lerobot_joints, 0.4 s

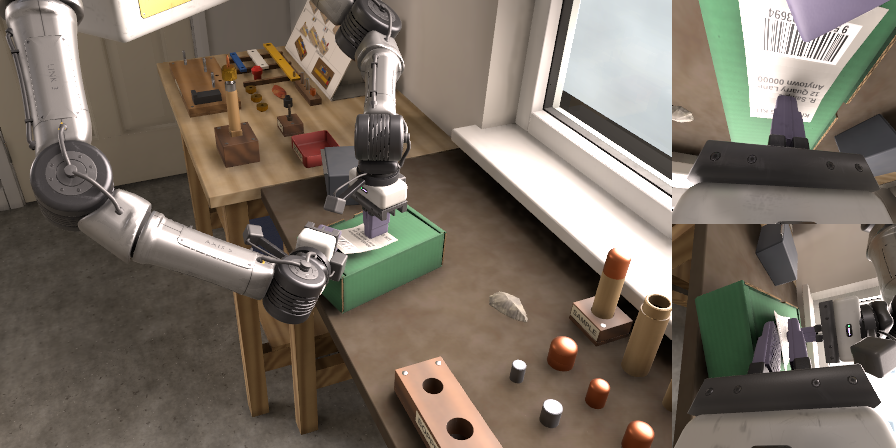R joints 42 36 -66 64 -39 76 -11, 490 -159 102, -27 94 -20, 11 24 97, 13. L joints 59 0 -82 63 59 -82 -52, 534 -70 86, 0 0 -100, -91 42 0, 0. Torso joints 410. Base. Camera 952 -883 738, -43 70 -58, 86 52 -1
{"right_j1.pos": 41.6, "right_j2.pos": 35.7, "right_j3.pos": -66.3, "right_j4.pos": 64.0, "right_j5.pos": -38.7, "right_j6.pos": 76.1, "right_j7.pos": -11.1, "right_grip.pos": 14, "left_j1.pos": 59.0, "left_j2.pos": -0.1, "left_j3.pos": -82.4, "left_j4.pos": 62.5, "left_j5.pos": 59.0, "left_j6.pos": -82.0, "left_j7.pos": -52.0, "left_grip.pos": 0, "t1.pos": 410.4, "forward.pos": 0.0, "left.pos": 0.0, "turn_left.pos": 0.0}

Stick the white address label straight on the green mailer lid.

{"right_j1.pos": 40.6, "right_j2.pos": 38.6, "right_j3.pos": -65.7, "right_j4.pos": 66.1, "right_j5.pos": -38.2, "right_j6.pos": 76.8, "right_j7.pos": -11.5, "right_grip.pos": 14, "left_j1.pos": 58.9, "left_j2.pos": -0.2, "left_j3.pos": -82.5, "left_j4.pos": 62.3, "left_j5.pos": 59.0, "left_j6.pos": -81.7, "left_j7.pos": -52.2, "left_grip.pos": 2, "t1.pos": 410.1, "forward.pos": 0.1, "left.pos": 0.0, "turn_left.pos": 0.0}
